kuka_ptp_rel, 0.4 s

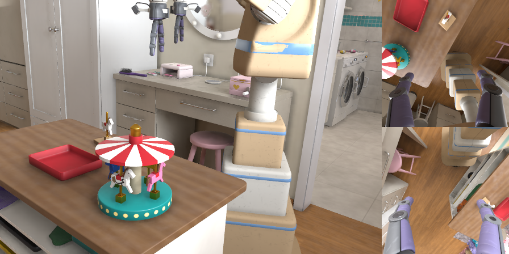R joints 127 23 -103 105 -84 32 80, 364 -187 1093, 0 0 -100, 0 100 0, 126, tips 0 -74 146, 0 74 147. L joints 123 18 -102 99 -83 29 -99, 378 161 1073, 0 0 -100, 1 -100 0, 126, tips 0 75 146, 0 -74 147. Torso joints 520. Base. Camera 112 1317 1177, 11 -95 -30, -99 -13 5

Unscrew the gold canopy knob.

R: PTP_REL {A1 0.05, A2 0.03, A3 0.02, A4 0.02, A5 -0.02, A6 0.04, A7 -0.01}
L: PTP_REL {A1 7.20, A2 9.97, A3 -13.80, A4 8.50, A5 9.45, A6 1.00, A7 21.54}
L: GRIP(102.0)
L: SET_thumb({thumb_x 0.0, thumb_y -14.6, thumb_z 0.4})
L: SET_index({index_x 0.0, index_y 16.7, index_z 0.5})
